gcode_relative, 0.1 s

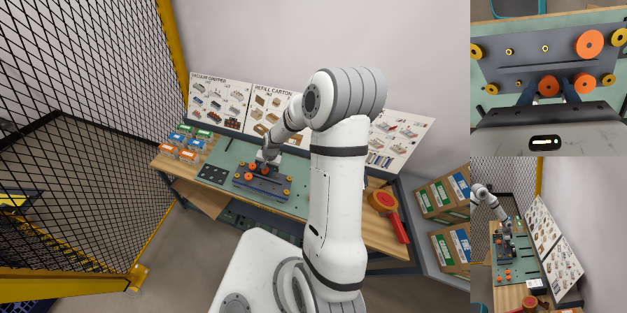R 458 250 893, 0 0 -100, -10 100 0, 52. Base. Camera -9 184 1573, 55 28 -79, 46 -89 0

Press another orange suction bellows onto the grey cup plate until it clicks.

G91 G1 X0.0 Y0.0 Z0.0 A0.0 B0.0 C0.0 S52.7
